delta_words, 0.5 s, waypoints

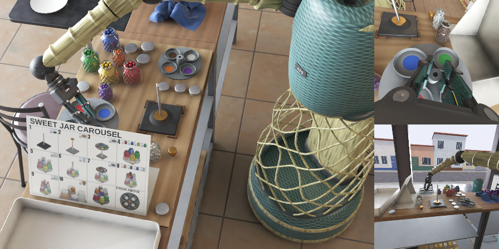R -409 1487 1162, 61 67 -42, -56 0 -83, 25. Base. Camera 2388, -2 80 60, 100 3 0

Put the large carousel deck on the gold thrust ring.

R right 23 up 159 away 4 ccw 14 close 13 B500500500
